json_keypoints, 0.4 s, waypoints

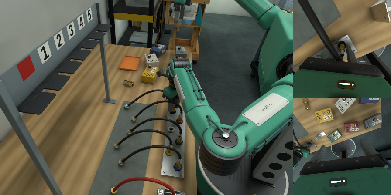R 572 -74 1116, 0 0 -100, 0 -100 0, 110. L 478 258 843, 0 0 -100, -51 -86 0, 30. Camera 379 922 1450, 25 -72 -64, -93 -35 4
{"right": {"points": [571.8, -74.0, 1235.6, 571.5, -9.2, 1115.5, 571.5, -139.2, 1115.7]}, "left": {"points": [478.0, 258.2, 963.5, 465.3, 236.7, 843.4, 491.1, 280.1, 843.5]}}

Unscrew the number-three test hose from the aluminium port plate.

{"right": {"points": [571.7, -74.2, 1235.5, 571.6, -9.3, 1115.5, 571.6, -139.3, 1115.6]}, "left": {"points": [478.3, 257.9, 963.5, 453.7, 253.2, 843.4, 503.0, 264.1, 843.5]}}
